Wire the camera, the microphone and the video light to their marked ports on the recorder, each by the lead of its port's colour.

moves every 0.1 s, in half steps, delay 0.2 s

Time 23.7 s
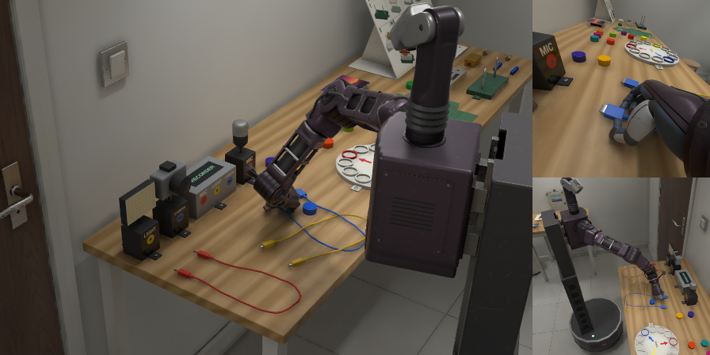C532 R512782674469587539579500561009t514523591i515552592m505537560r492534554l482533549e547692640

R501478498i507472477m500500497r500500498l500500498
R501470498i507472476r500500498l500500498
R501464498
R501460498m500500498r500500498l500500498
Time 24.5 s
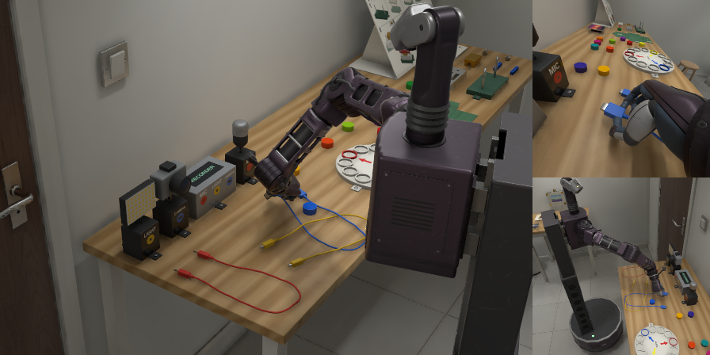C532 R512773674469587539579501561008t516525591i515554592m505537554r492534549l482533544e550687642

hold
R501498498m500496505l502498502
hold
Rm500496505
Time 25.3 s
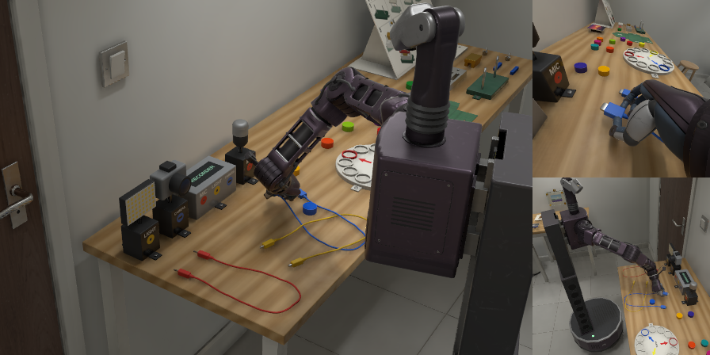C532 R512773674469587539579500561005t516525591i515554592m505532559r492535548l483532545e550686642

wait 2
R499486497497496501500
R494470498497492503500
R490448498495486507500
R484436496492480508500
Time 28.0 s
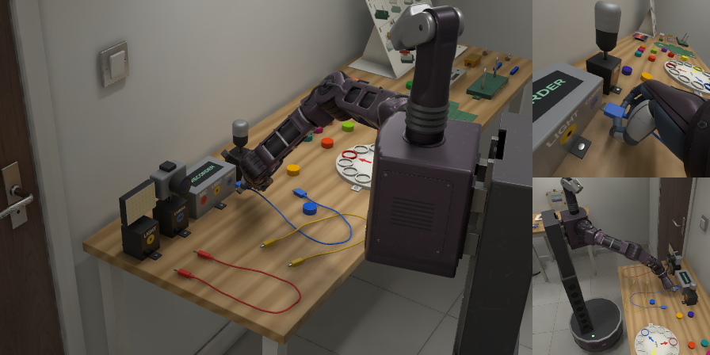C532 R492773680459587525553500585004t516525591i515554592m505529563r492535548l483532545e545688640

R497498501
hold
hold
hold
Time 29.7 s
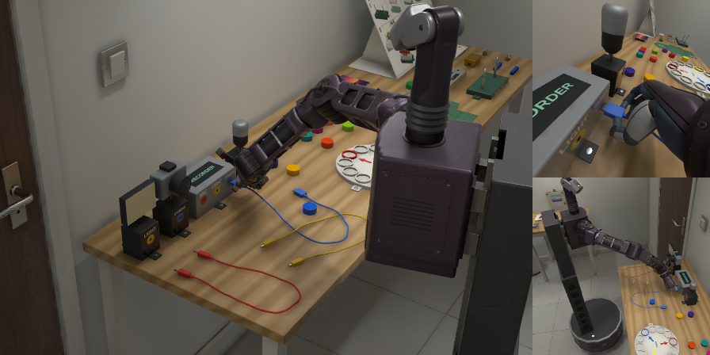C532 R489772681460588526554500584004t516525591i515554592m505529563r492535548l483532545e542689638

R491498501499510502500
R489498500500510500500
R489498500500510500500
R489498500502508501500
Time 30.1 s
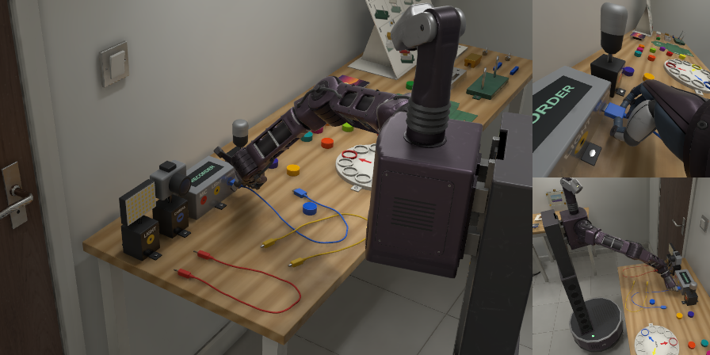C532 R489772682460588528558500581003t514526591i515554592m505529563r492535548l483532545e540690637

R489498500
hold
R492498499500500500500
hold
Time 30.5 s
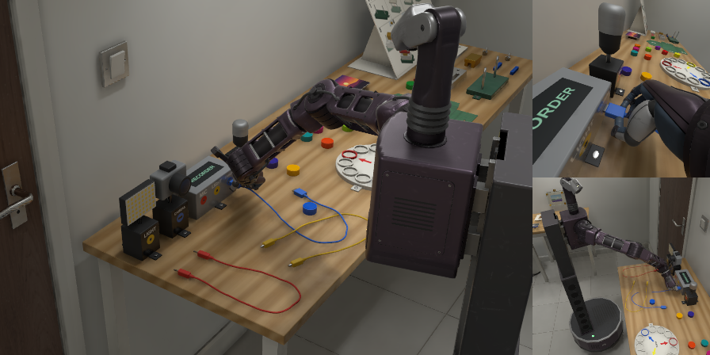C532 R488772682462587530562500579003t513526590i515555592m505529563r492535548l483532545e538691636

hold
Rm500499508l499500501
hold
Rm500500508
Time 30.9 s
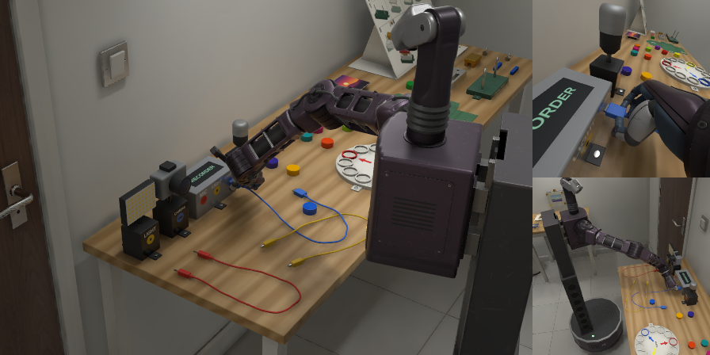C532 R488772682462587530562500579003t513527590i515555593m505529564r492535548l483532545e538691636

Rm499501509
Rm499503511
Rm499506512
hold
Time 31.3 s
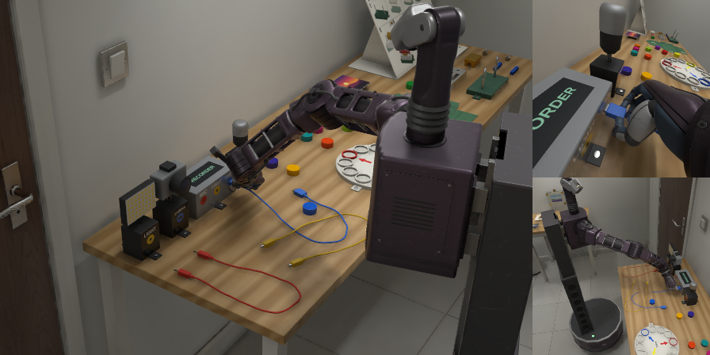C532 R488773682462587530562500578002t513527590i515555593m505527570r492535548l482532546e538691636

hold
hold
R493498501500500500500
R488498502500502500500
R486496503499504502500
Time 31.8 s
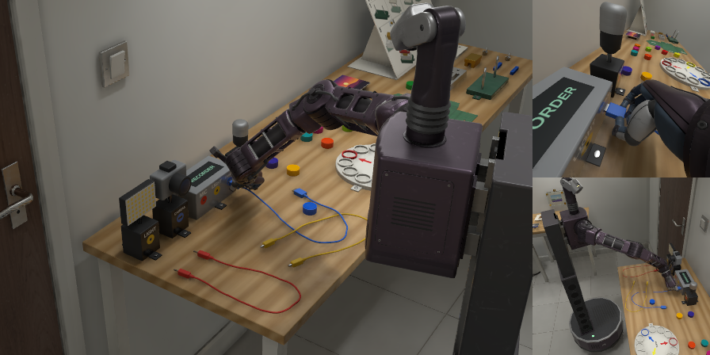C532 R488773682462588530562500578001t513528590i515556593m504527574r492535548l482532546e538691636

R483496504501504503500
R482498506501504503500
R480498507500504500500m502501500
R480500507500504500500m503501500
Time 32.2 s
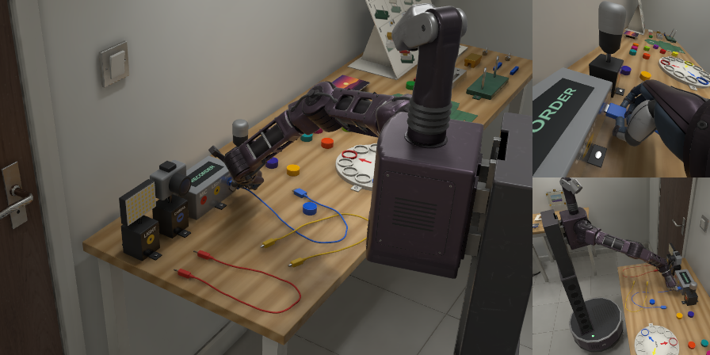C532 R487773682463588531564500577001t512528590i515556593m504527574r492535548l482532546e537692635

R477500508500504500500
Rm501500503
Rm499501508
Rm497502509
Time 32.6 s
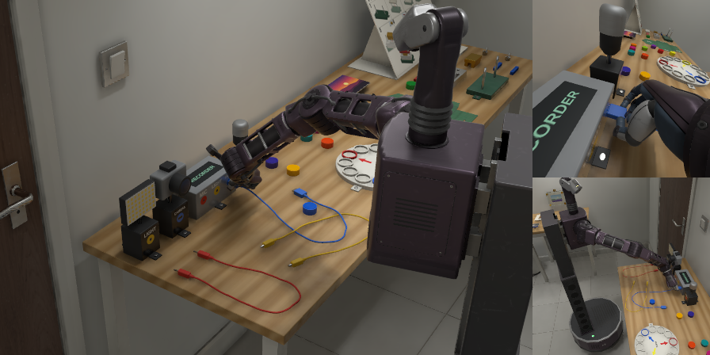C532 R486772683464588532567500575001t511528590i515556593m507527571r492535548l482532546e535693633

hold
hold
R485504505500496500500t504514492i503481490m501501502
R488502502500492500500t501500500i500499500m501501500
R492502499500490500500t500498500i499502500
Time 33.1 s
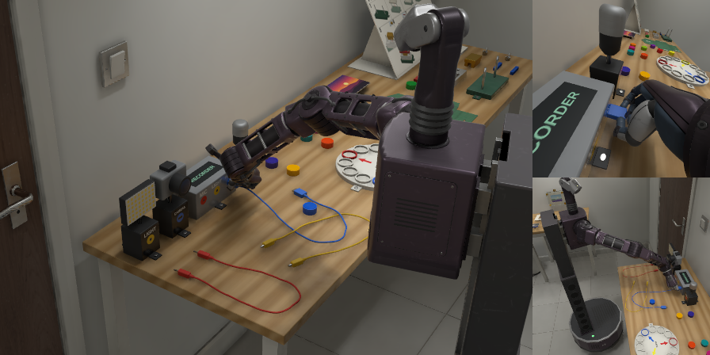C532 R486772683464588532567500574001t511528590i515556593m504526572r492535548l482532546e534693633

R494502498500490500500t500496500i499505500
R495500496500492500500t500492501i499506499m501502499r500500502l500500501
R497500497500492500500t502493500m501505497r500498503l500500502
Rt502496500i499500499m500506495r500499505l500500503
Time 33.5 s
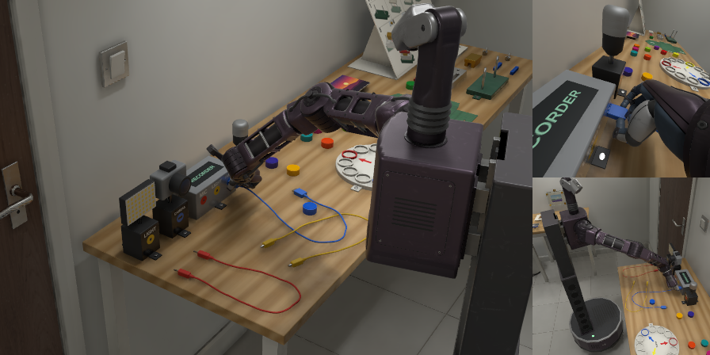C532 R486772683463588531563500578005t511525590i515558593m505527570r492535548l482532546e536692635

R501498498t503499500m500507495r500500503
R504492495500502500500i500498499m499506497r500500502l501501502
R508484491500504500500m500504498r500500502
R518470484499506502500m500501499
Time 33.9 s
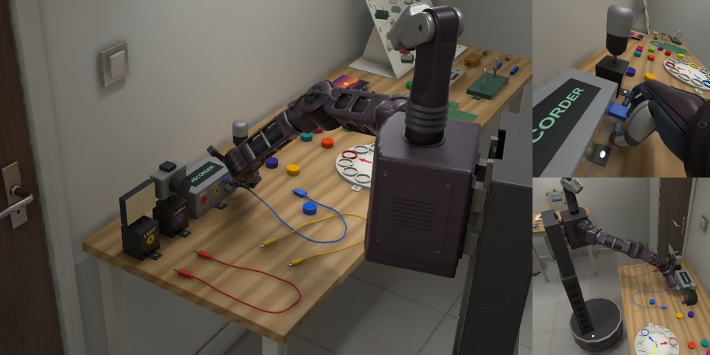C532 R486772683462588529560500580016t513519590i514561592m506534564r492534552l482532549e537691635

R526456479499506502500i500499500r500500502
R540438473495498502500
R550426469493490501500
R557418468490482502500
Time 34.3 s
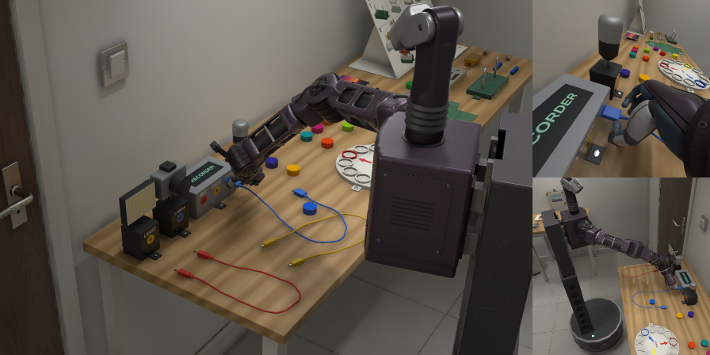C532 R489767681462587530563501578017t514519590i514560591m505537562r492534554l482533550e541687638

R555422469490478502500
R542438477490480502500
R527460483493484501500
R512480492
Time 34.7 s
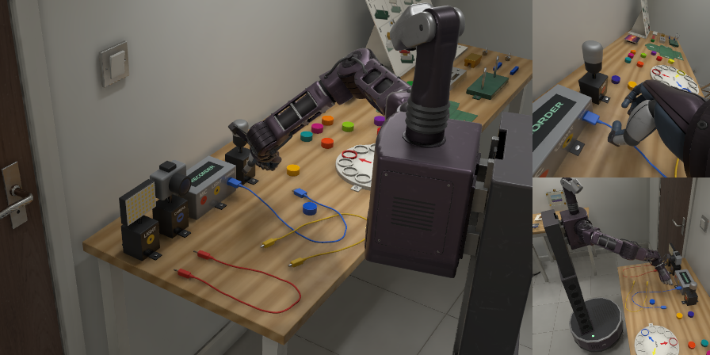C532 R498753675458588521555506583016t514519590i514559592m506537562r492533555l482533550e559676646

hold
R501498498
hold
hold
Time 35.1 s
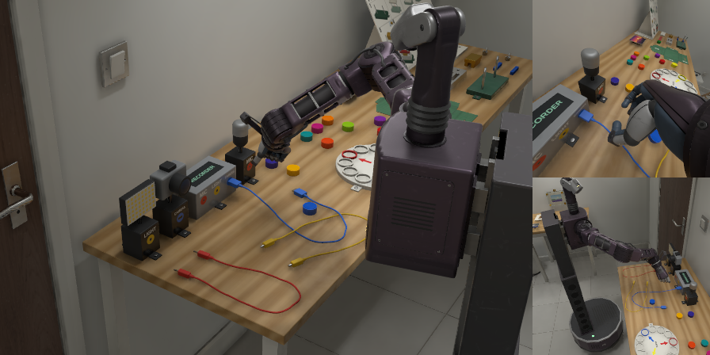C532 R502748673456589516549509587016t514519590i514559592m506537562r492533555l482533550e567673647

B497503498
B488511494
B477522487
B467532482
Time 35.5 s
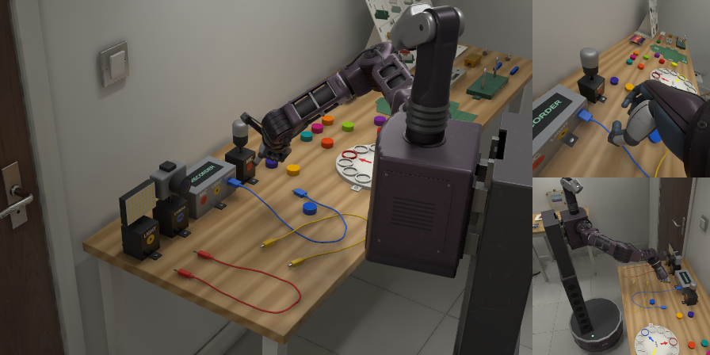C532 R503748672457589515549509586016t514519590i514559592m506537562r492533555l482533550e568673647

B462537479
B461537479
B468531482
B477522487
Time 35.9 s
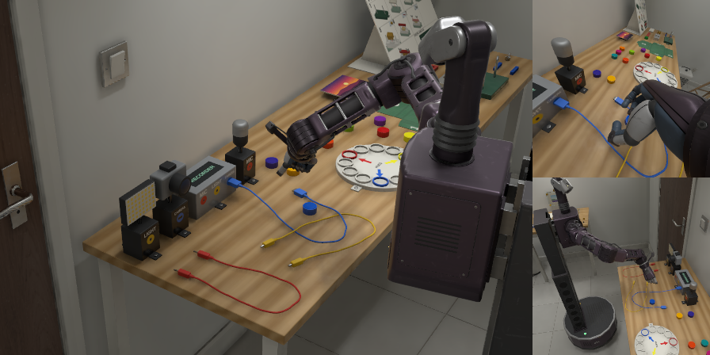C532 R520747658457588518554509584016t514519590i514559592m506537562r492533555l482533550e582673633

B490510494
hold
hold
hold
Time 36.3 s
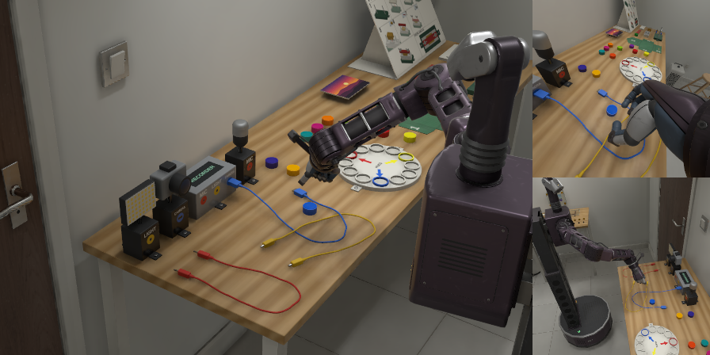C532 R530747650458588520557509582016t514519590i514559592m506537562r492533555l482533550e592674620

hold
hold
hold
hold
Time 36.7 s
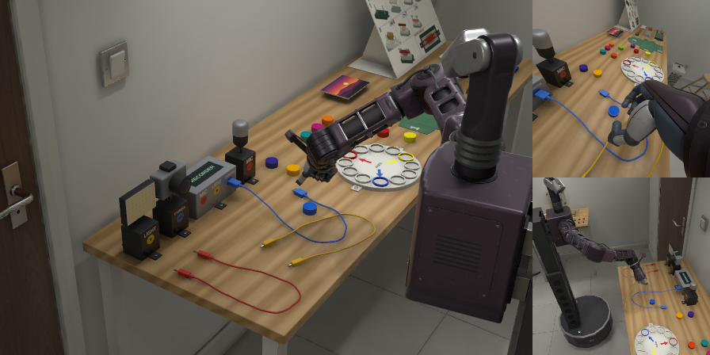C532 R529748651458589519556509582016t514519590i514559592m506537562r492533555l482533550e592673620

hold
R497502497497496501500
R496504492497490501500
R490510491495480503500
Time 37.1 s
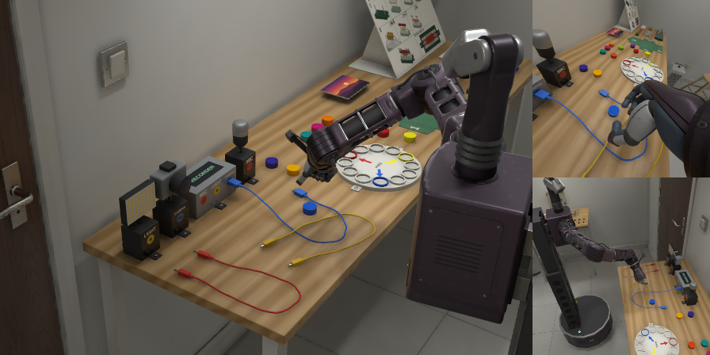C532 R529748651458589519556509582016t514519590i514559592m506537562r492533555l482533550e592673620

R487516487492472504500
R483520486490466505500
R484522484490462505500
R486520485492460504500
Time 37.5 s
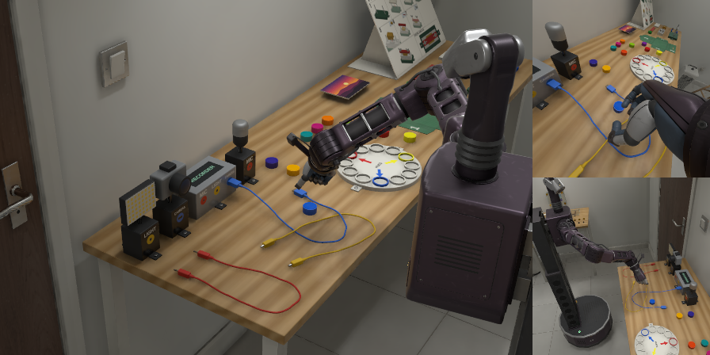C532 R526750649454588509544514589016t514519590i514559592m506537562r492533555l482533550e593674620

R488520484497458503500
R490518484501458503500
R493518483506458502500
R493516483508460502500e518514497
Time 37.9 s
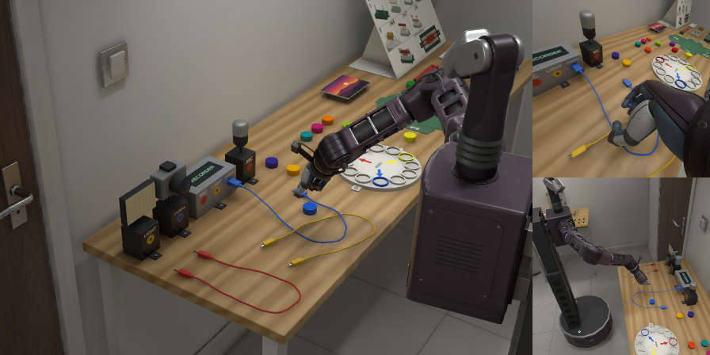C532 R524755646452587492518518597016t514519590i514559592m506537562r492533555l482533550e596675620

R493516483508460502500e518516497
R492518485510460503500
R492520485510458503500
R488524484510458503500
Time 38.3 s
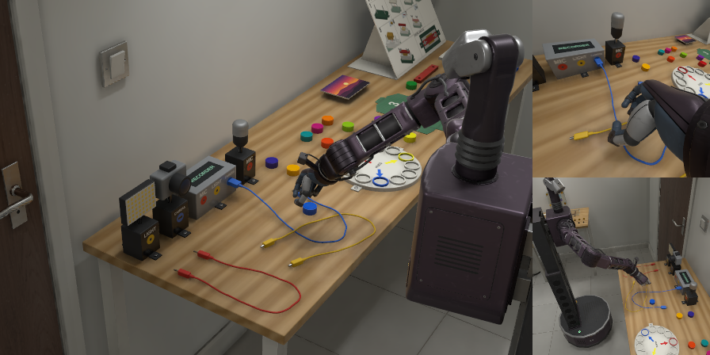C532 R522758643454587484491514599016t514519590i514559592m506537562r492533555l482533550e599677620

R486526485508458501500e494520498
R483530486508458501500e495528496
R483530486510460501500e493532496
R485528487510462503500e489530496
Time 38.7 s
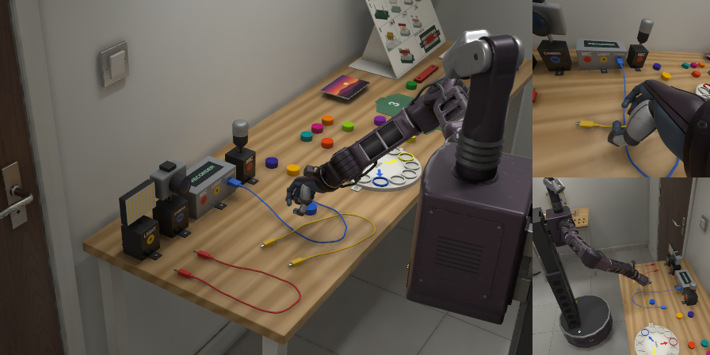C532 R520763640459588476463508593016t514519590i514559592m506537562r492533555l482533550e599680620

R487526487508466502500e489526496
R489520490506474502500
R492512493506484502500
hold
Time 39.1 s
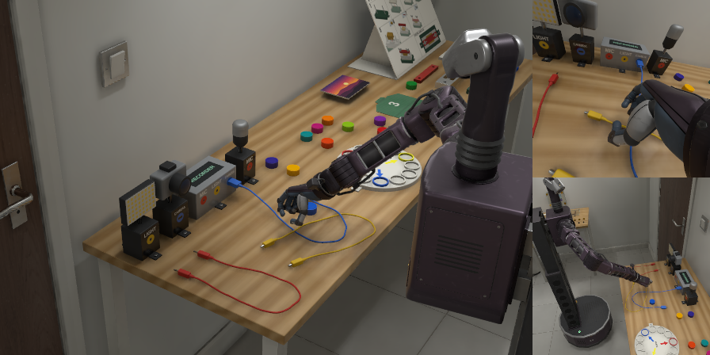C532 R518769638464589472441502581016t514519590i514559592m506537562r492533555l482533550e597686619

R499500497
hold
hold
hold
hold
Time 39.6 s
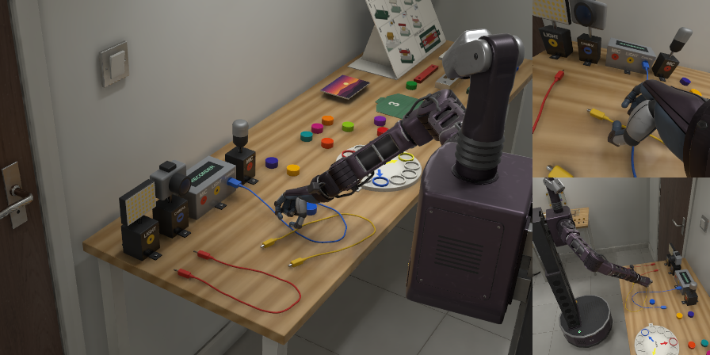C532 R517770637465589472438500578016t514519590i514559592m506537562r492533555l482533550e596688618

R496498499
hold
R499498497500498500500
R501500498
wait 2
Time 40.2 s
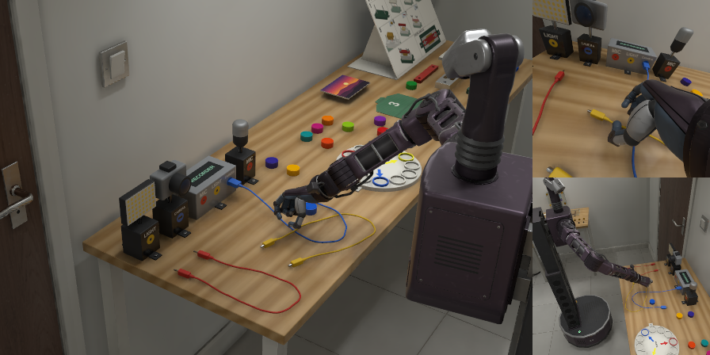C532 R516770637465589472437500578016t514519590i514559592m506537562r492533555l482533550e596687618

R495504496
R488512492
R478522489
R473530487499500502500
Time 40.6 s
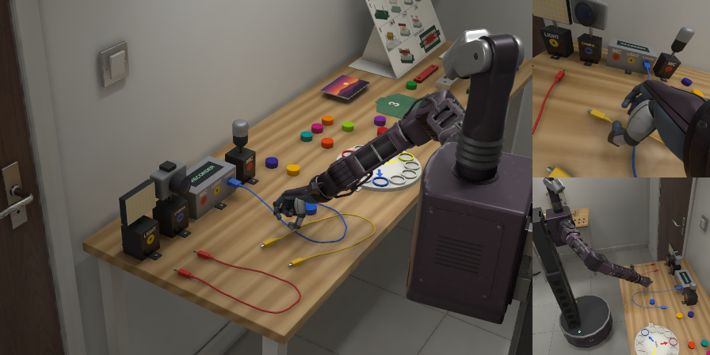C532 R516771637465589471437500578016t514519590i514559592m506537562r492533555l482533550e595688618

R471536484e479546487
R475536486e484546484
R483530486e490538486
R489522490
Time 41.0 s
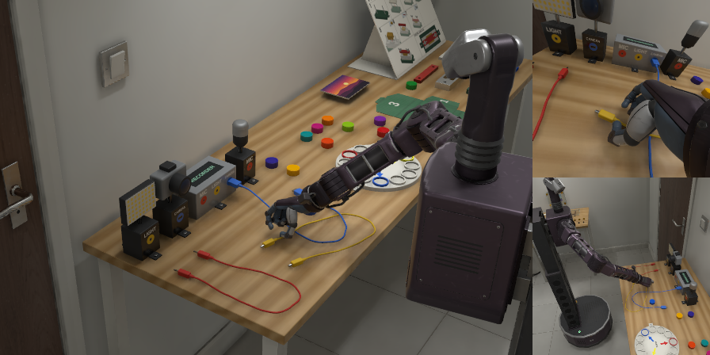C532 R511777635464589471437500578016t514519590i514559592m506537562r492533555l482533550e591694617

R494516494
R496512494
hold
hold
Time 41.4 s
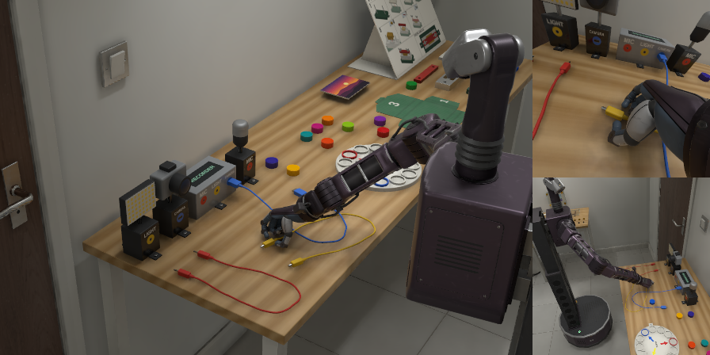C532 R509781633464589471437500578016t514519590i514559592m506537562r492533555l482533550e589700615

hold
Rt501505500i501495500
hold
Rt500504500i500495500
Rt500502500i500495500
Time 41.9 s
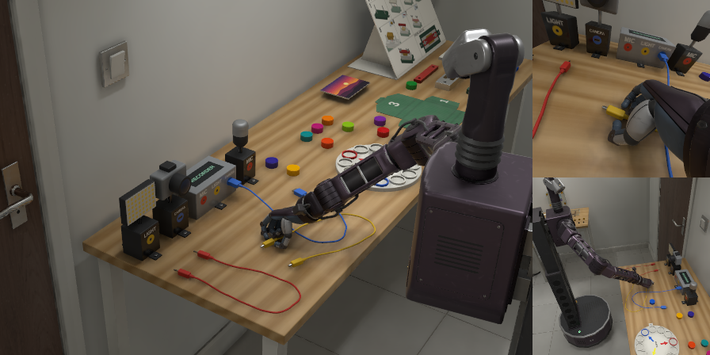C532 R509782633464589471437500578013t514521591i514557592m506537562r492533555l482533550e589700614

Rt500502500i501495500
Rt500502500i501495500
Rt500503500i501495500
Rt500503500i500495500
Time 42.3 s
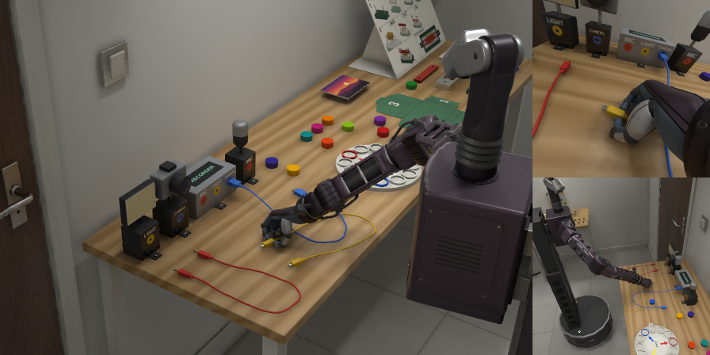C532 R509782633464589471437500578006t515525591i515550592m506537562r492533555l482533550e589700614

Rt501505498i501495497
Rt502516490i503485488m500500498r499501498l500500498
Rt504525481i506478479m500500497r500500497
Rt504527480i506476478
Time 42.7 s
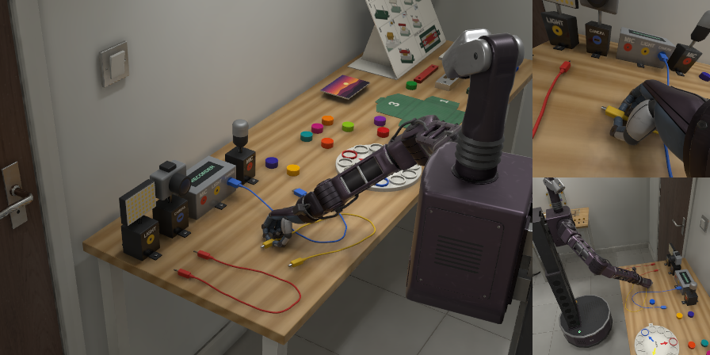C532 R509782633464589471437500578004t515526591i515548592m506537562r492533555l482533550e589700614

R499498497t504529479i506474477m500500497r500500498l501500498
R499492497i507474476r500500498
R499486497t504528478m500500497r500500498l500500498
R501478498i507473474r500500498l500500498e511490504
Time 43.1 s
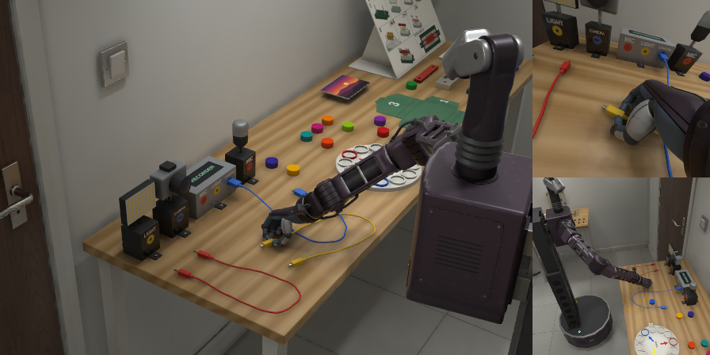C532 R508782633464589471437500578002t515528591i515548592m506537558r492534552l483533547e589700614

R501472498e515488505
R501464498m500500498r500501498l500501498e516482507
R501460498e516478507
R501472498
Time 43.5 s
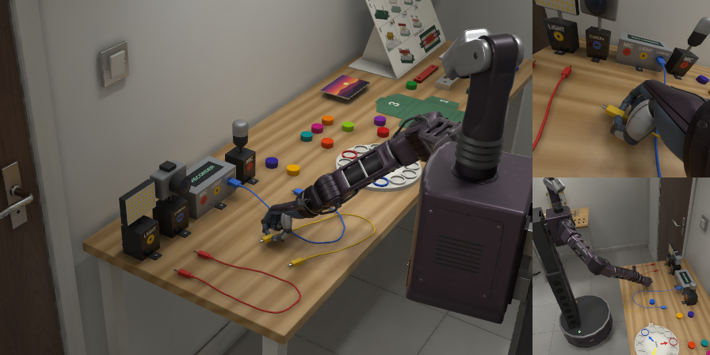C532 R508778633464589471437500578002t515528591i515549592m506537556r492534550l482533545e590699615

R501486496m500501498r499501499l500501499
hold
hold
hold
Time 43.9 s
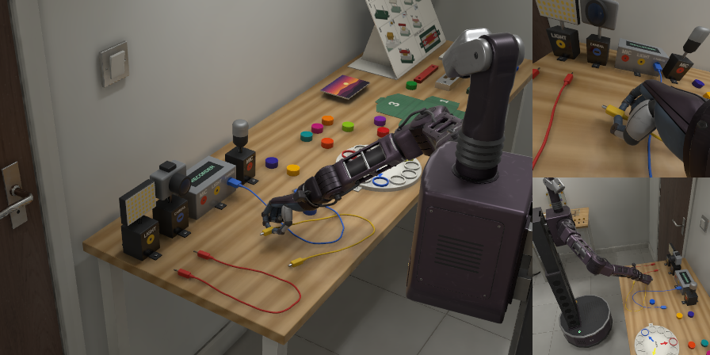C532 R509773633464589471437500578002t516528591i515549592m506537554r492535548l482534544e593696616

Rm499496505r500501499l502497502
hold
Rm499496505
Rm500496505
Rm500496505
Rm500497504
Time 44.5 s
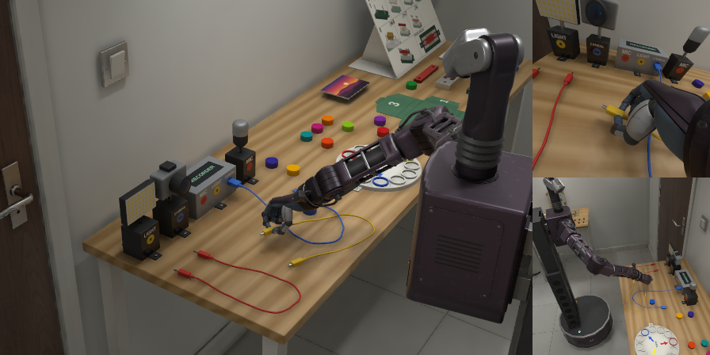C532 R509773633464589471437500578000t516528591i515549592m505534558r491536547l483532545e593696616

hold
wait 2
R500496500499504497500
R500492500499510497500
R499486502497518495500
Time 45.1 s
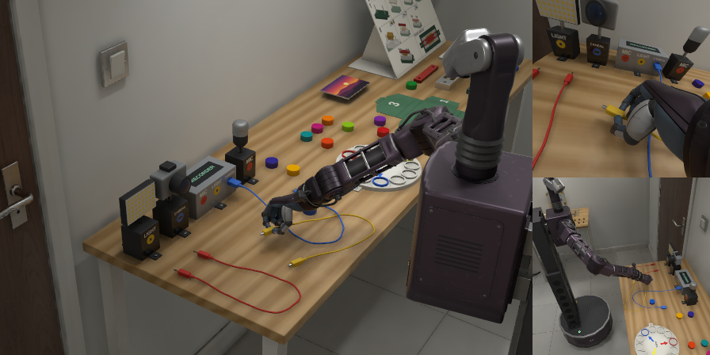C532 R509773633464589471437500578000t516528591i515549592m505529563r491536547l483532545e593696616

R501482503494524492500
R500476506493530489500
R500474506493534489500
R502474507493536489500
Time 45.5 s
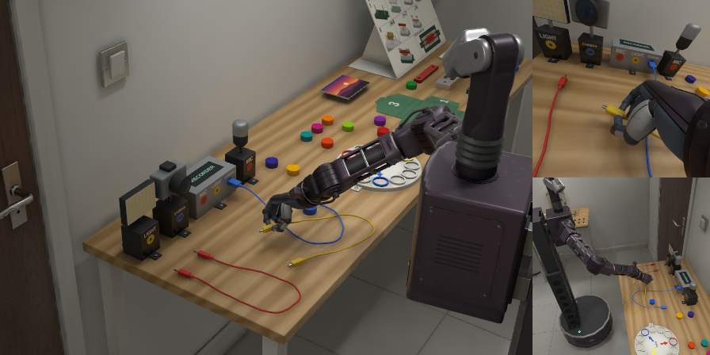C532 R509771634464589473446504584000t516528591i515549592m505529563r491536547l483532545e593695616

R502472507493536489500
R502474507494536492500
R500474506496538492500
R499476504498536493500
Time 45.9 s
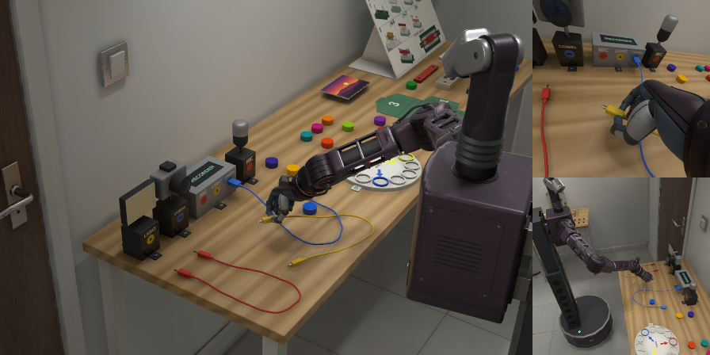C532 R509766636465591476467511594000t516528591i515549592m505529563r491536547l483532545e592693617

R499478504498532493500
R499484502497522495500
R502488501499514497500
R502494501501508498500
